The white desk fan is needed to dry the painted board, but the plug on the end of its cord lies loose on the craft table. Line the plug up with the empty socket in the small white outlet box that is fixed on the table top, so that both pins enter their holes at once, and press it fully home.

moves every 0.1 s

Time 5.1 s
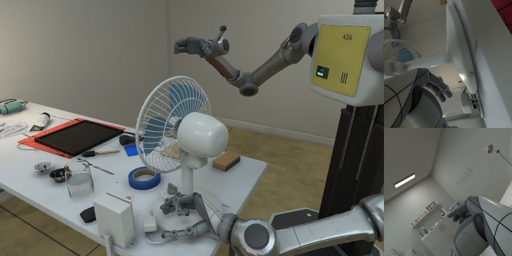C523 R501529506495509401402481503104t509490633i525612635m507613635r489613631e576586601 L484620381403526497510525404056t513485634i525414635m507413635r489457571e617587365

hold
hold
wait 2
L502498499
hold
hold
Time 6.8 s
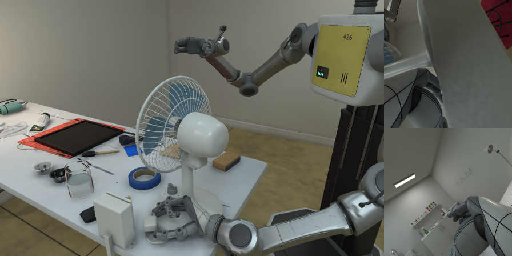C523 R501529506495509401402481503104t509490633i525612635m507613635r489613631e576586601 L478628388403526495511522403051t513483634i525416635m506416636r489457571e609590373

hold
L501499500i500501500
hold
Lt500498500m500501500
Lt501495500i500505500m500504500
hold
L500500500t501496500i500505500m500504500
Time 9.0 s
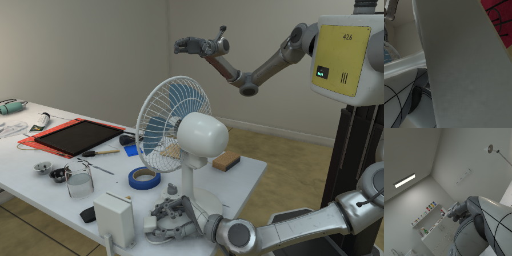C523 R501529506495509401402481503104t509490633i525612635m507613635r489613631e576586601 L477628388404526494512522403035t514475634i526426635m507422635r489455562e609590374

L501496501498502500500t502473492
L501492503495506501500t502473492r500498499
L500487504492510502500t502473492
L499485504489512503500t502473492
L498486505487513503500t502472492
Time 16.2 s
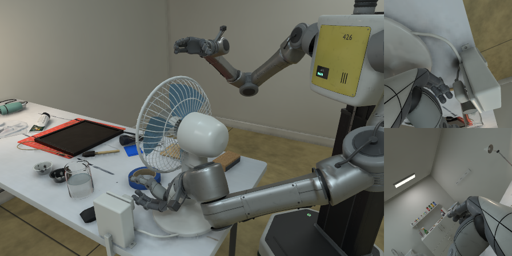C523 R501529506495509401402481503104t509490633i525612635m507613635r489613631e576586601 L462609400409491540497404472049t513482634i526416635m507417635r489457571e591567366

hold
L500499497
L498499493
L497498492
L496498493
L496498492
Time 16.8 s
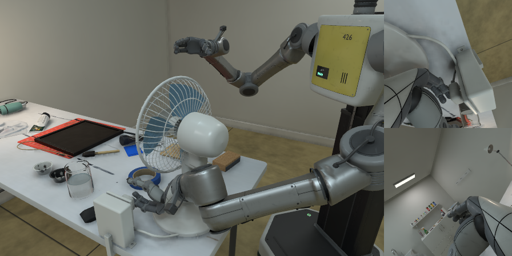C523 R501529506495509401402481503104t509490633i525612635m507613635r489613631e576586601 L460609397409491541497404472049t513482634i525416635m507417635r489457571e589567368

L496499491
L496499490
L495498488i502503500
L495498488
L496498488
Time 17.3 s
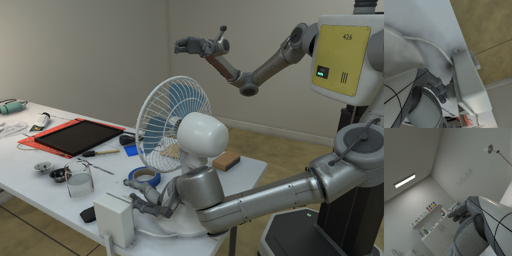C523 R502529507495509401402481503104t509490633i525612635m507613635r489613631e576586601 L459609396409491541495405470051t513482634i521413635m507417635r489457571e587567370

L496499488i505506500
L496499489
Li506508500
Li507509500
hold
Li507510500
L496498488i507510499
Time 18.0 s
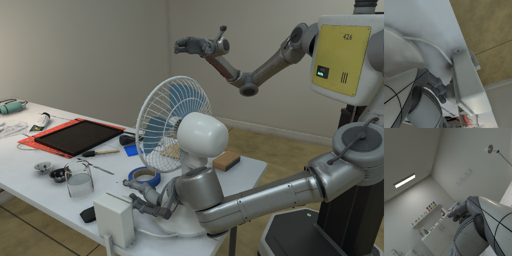C523 R502529507495509401402481503104t509490633i525612635m507613635r489613631e576586601 L459609395409492542495405469051t513482634i522413635m507417635r489457571e587567370

L495498486i508511499
L494498485i508511499
L494498485i507511499
L493498484i507511499
L493498484i507512499
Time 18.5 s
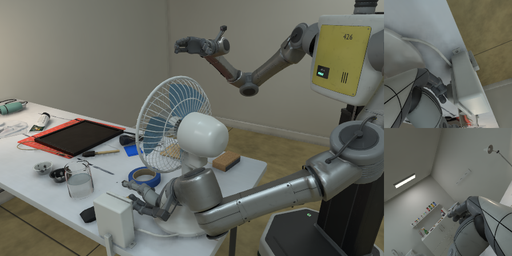C523 R502529507495509401402481503104t509490633i525612635m507613635r489613631e576586601 L458609395410492543494405469050t513482634i523414635m507417635r489457571e586567372

hold
Li508513499
hold
L494498486t499503501i509511500m500496501
L498498493t499506500i510507500m500493500
L505498501t499509500i512502500m500490500
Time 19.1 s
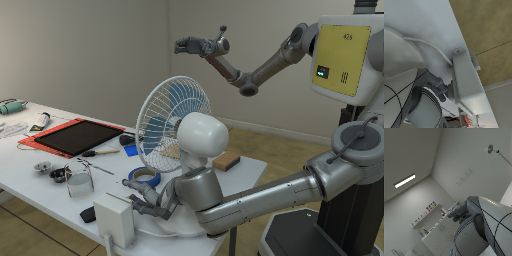C523 R501529507495509401402481503104t509490633i525612635m507613635r489613631e576586601 L459609396409492542494405469057t512487634i527415636m507411635r489457571e586567371

L517497503t498510500i512497501m500490500e519497478
L530496500t499509500i511493500m500491500
L539494493i507491500
R504498500 L542492488i502491499
R502499501 L540492487i492493500
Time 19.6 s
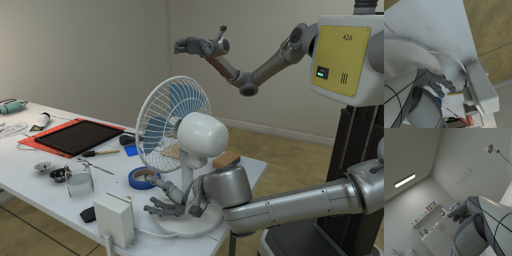C523 R502529506495509401402481503104t509490633i525612635m507613635r489613631e576586601 L475607392409491540497404472078t511497634i538404636m507401635r489457571e601564356

R501499501 L537494488500501500500i490496500
L529495490i492499500
R500499499 L521496491i494500499
L512497495
Li498499500
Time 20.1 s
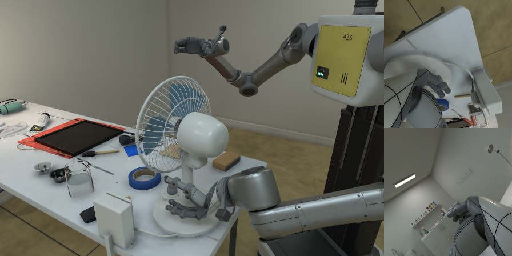C523 R501529506495509401402481503104t509490633i525612635m507613635r489613631e576586601 L486605388409492540496404471080t511497634i526401635m507401635r489457571e613561348

hold
hold
hold
hold
hold
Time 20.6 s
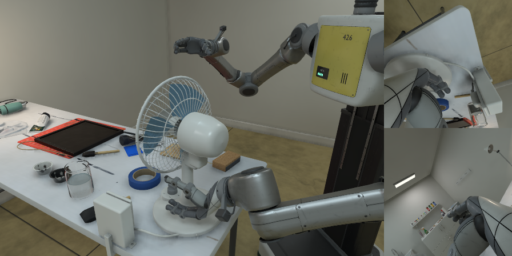C523 R501529506495509401402481503104t509490633i525612635m507613635r489613631e576586601 L486605388409491540496404471080t511497634i526400636m507401635r489457571e614562348

hold
hold
hold
hold
hold
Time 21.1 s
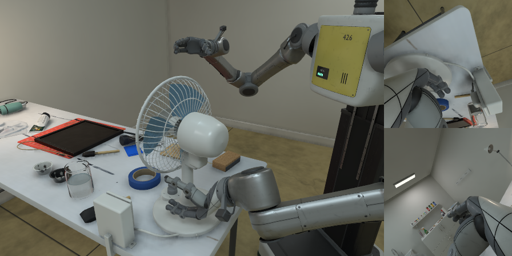C523 R501529506495509401402481503104t509490633i525612635m507613635r489613631e576586601 L486605388409491540496404471080t511497634i526400636m507401635r489457571e614562348

done
